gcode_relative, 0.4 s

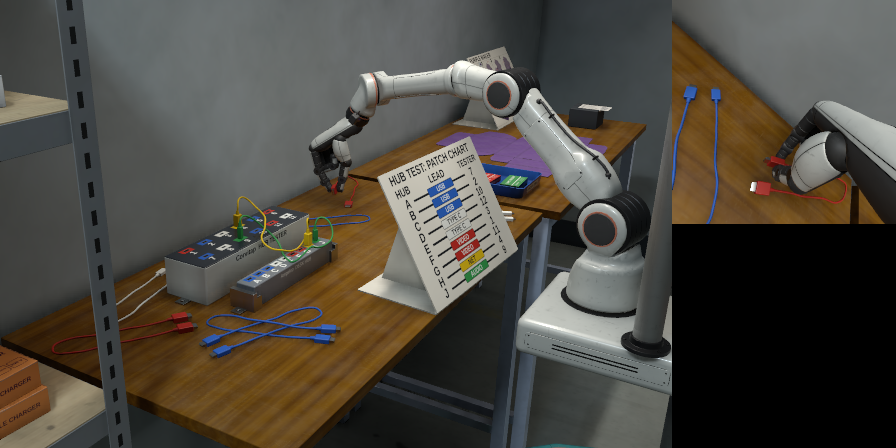R 826 -112 935, -10 -1 -99, 98 16 -10, 0, tips 18 47 177, 24 74 176, 9 62 91, -14 59 81, -31 59 73. Base. Camera -224 1517 1560, 50 -79 -36, -84 -54 1

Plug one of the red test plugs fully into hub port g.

G91 G1 X-24.2 Y43.4 Z83.7 A-0.1 B-2.9 C2.9 S0.0
M100 (middle) 0.0 1.5 -1.2
M100 (ring) 0.3 1.4 -0.5
M100 (little) -0.5 1.0 -0.5
